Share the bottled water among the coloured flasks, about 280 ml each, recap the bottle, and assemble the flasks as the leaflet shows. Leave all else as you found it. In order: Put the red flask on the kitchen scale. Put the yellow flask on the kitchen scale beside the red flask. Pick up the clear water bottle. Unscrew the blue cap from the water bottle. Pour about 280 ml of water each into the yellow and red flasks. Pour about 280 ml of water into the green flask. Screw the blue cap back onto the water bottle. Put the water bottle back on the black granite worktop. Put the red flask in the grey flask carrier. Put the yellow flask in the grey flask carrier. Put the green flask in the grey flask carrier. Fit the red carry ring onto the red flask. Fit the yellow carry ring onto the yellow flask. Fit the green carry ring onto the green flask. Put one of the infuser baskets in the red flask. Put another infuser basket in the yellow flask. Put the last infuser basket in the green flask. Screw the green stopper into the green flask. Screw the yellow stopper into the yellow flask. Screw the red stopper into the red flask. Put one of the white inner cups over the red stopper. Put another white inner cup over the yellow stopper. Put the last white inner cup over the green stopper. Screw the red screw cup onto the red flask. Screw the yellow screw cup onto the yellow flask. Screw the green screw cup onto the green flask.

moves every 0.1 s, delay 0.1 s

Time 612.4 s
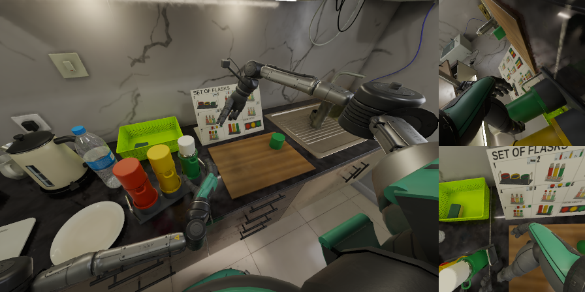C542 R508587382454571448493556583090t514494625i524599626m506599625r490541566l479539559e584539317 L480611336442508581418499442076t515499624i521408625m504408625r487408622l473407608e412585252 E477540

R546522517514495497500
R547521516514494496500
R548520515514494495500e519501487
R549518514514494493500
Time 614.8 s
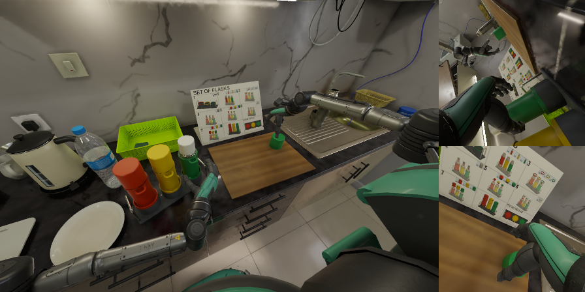C542 R572610402493599492473506596090t515494625i524599626m506599625r490541566l479539559e605543302 L480611336442508581418499442076t515499624i521408625m504408625r487408622l473407608e413585252 E477540

R524506505507497494500
R512503503
hold
hold
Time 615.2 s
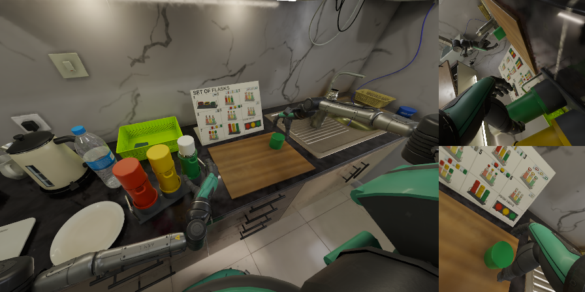C542 R580612404500600500470500595090t515494625i524599626m506599625r490541566l479539559e605544301 L480611336442508581418499442076t515499624i521408625m504408625r487408622l473407608e412585252 E477540

hold
hold
hold
hold
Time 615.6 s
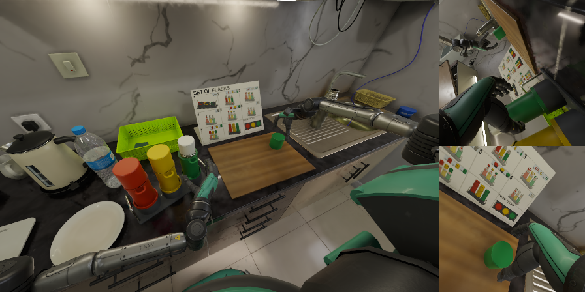C542 R580612404500600500470500595090t515494625i524599626m506599625r490541566l479539559e605544301 L480611336442508581418499442076t515499624i521408625m504408625r487408622l473407608e413585252 E477540

hold
hold
hold
hold
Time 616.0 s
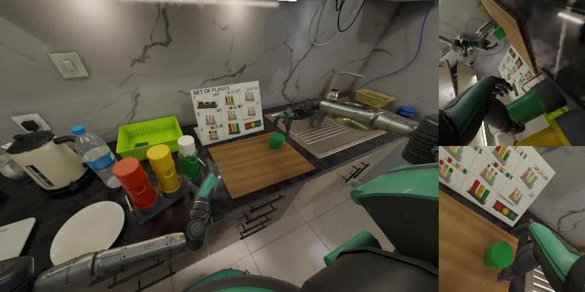C542 R580612404500600500470500595090t515494625i524599626m506599625r490541566l479539559e605544301 L480611336442508581418499442076t515499624i521408625m504408625r487408622l473407608e413585252 E477540

hold
hold
hold
hold
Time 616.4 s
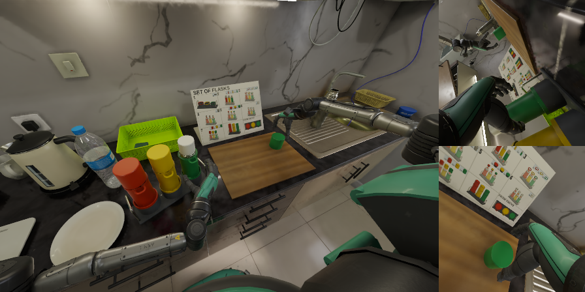C542 R580612404500600500470500595090t515494625i524599626m506599625r490541566l479539559e605544301 L480611336442508581418499442076t515499624i521408625m504408625r487408622l473407608e413585252 E477540

hold
hold
hold
hold
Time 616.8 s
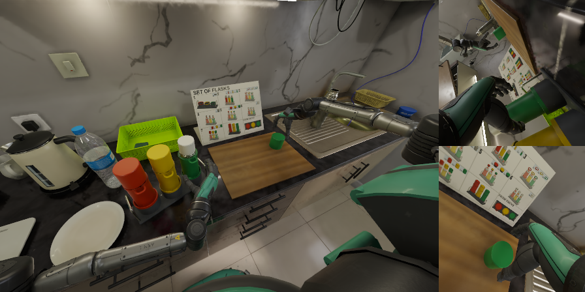C542 R580612404500600500470500595090t515494625i524599626m506599625r490541566l479539559e605544301 L480611336442508581418499442076t515499624i521408625m504408625r487408622l473407608e413585252 E477540

hold
hold
R500505500t500504500i500497500m500496500
R500511499i500496500m500495500
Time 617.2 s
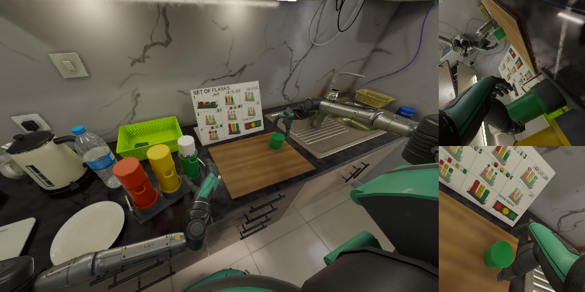C542 R580612404500600500470500595090t515494625i524599626m506599625r490541566l479539559e605544301 L480611336442508581418499442076t515499624i521408625m504408625r487408622l473407608e413585252 E477540

R500516499m500495500
R500517500500499500500t500503500i500497500m500497500e496500503
R500517499t500504500i500499500m500498500e496501504
R500513500t501518501i500492501m500491500r500500498l500501499
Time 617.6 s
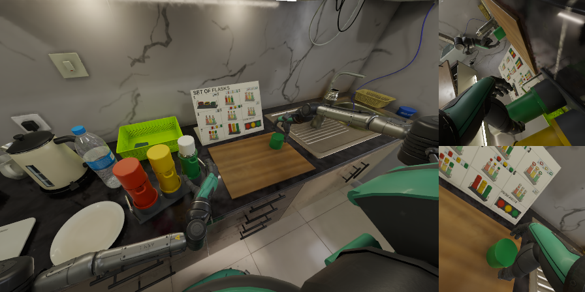C542 R580619403500600500469500595080t515499625i523595626m506594625r490541566l479539559e604545302 L480611336442508581418499442076t515499624i521408625m504408625r487408622l473407608e413585252 E477540

R500508499t501500500i500501500m500499500r500499500l500500501
Rt501513500i500493500m500493499r500500499l500500499
Rt500492499i500502499m500504500r500500501l500500501
Rr500500501
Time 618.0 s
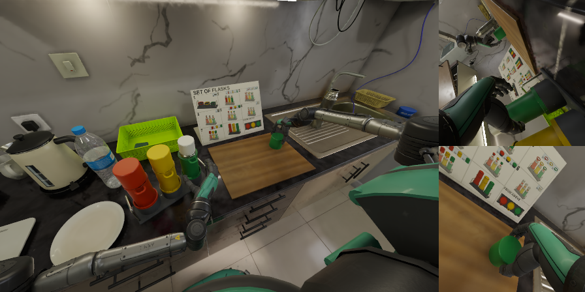C542 R580622403500600500469500595066t516508625i523590626m506588625r490540565l478539559e603546303 L480611336442508581418499442076t515499624i521408625m504408625r487408622l473407608e413585252 E477540

Rt499491499m500505500
R500500500t500496499m500502500
Rt500499500
hold
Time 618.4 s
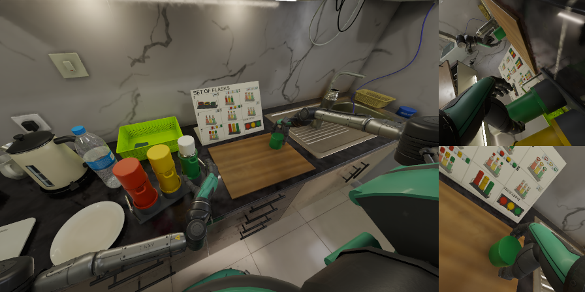C542 R580622403500600500469500595077t515500624i523592625m506593625r490540566l478539560e603546303 L480611336442508581418499442076t515499624i521408625m504408625r487408622l473407608e413585252 E477540

hold
Rt500506500i500495500m500495500 L495499506
R500501500t500510500 L490499513
Ri500495500m500495500 L486499518
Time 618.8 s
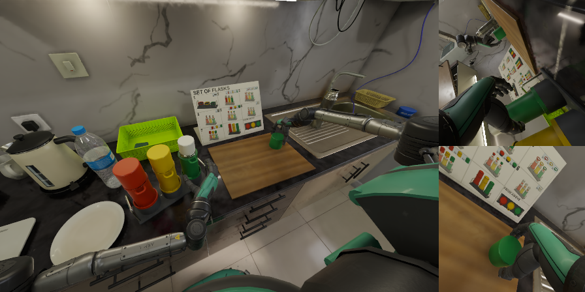C542 R580622403500600500469500595072t515503625i523590625m506591625r490540566l478539560e603546303 L479611337442508581418499442076t515499624i521408625m504408625r487408622l473407608e412584252 E477540

Rt500504500i500495500m500495500 L486500519
Rt500498500i501500500m500495500 L487500518e496492504
Rt500506500i500497500m500497500 L489499515e497492504
Rt501525497i499490500m500491499r500500498l501500498 L494499509e498495502
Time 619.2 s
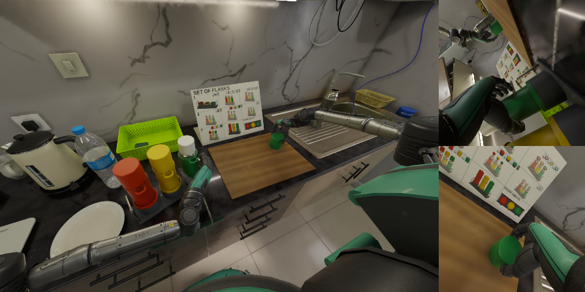C542 R580623403500600500469500595065t515507625i524587625m506586625r490540566l478539560e603546303 L473611345442508581418499442076t515499624i521408625m504408625r487408622l473407608e410581253 E477540

R500498499t503542491i498481499m500484497r500500497
R500491499t503544488i498478497m500480495l501500497
R498480499t503540490m500479495r500500497
R491468496500497500500t502533493i499481498m500482496r500500497l501500497
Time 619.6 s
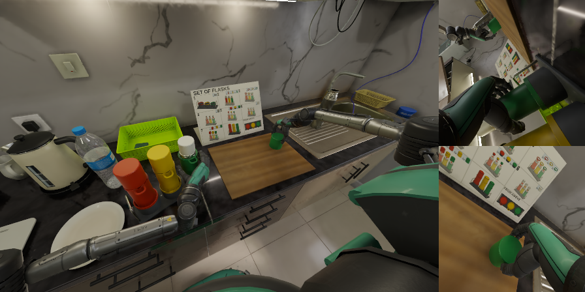C542 R580621403501600500469500595060t515511624i524586625m506586625r490540563l479539557e604545302 L472611347442508581418499442076t515499624i521408625m504408625r487408622l473407608e410581253 E477540

R482460491500493500500t502527496i499485499m500485498
R472460486500488500500t501519498i499490500m500490499r500500497l500500498
R465465481500485500500t501514499i499492500m500492499l500500498
R460471479500483500500t501511499i499494500m500494499r500501497l500500498
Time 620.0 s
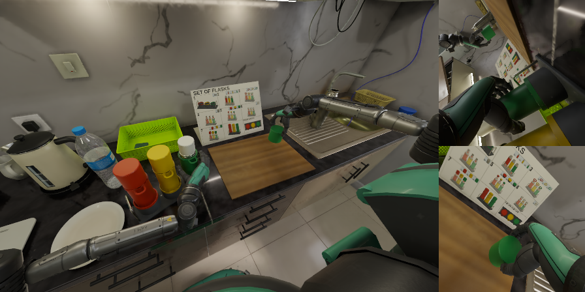C542 R571605399501600501457500590061t515510625i524586626m506586625r490540560l479539554e608541298 L472611347442508581418499442076t515499624i521408625m504408625r487408622l473407608e410581254 E477540

R458476478499482500500t501509499i499495499m500495499l500501498
R456479478499482500500t501512499i499494500m500494499
R455480478499482500500t501520498i499490500m500491499r499501499
R456480477499481500500t501524497i499488500m500489499r499501499l500501499
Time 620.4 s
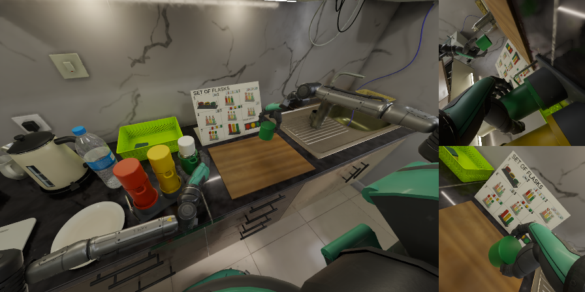C542 R553595389501600501435500576062t515509624i524586625m506586625r491541558l479540552e608540298 L472611347442508581418499442076t515499624i521408625m504408625r487408622l473407608e410581253 E477540

R456480477500481501500t501525496m500489498
R456481477500482501500r500501499l500501499
R456481478499482500500t501523497r500501499e490496512
R456481478499481500500t501521497i498489499e488495513
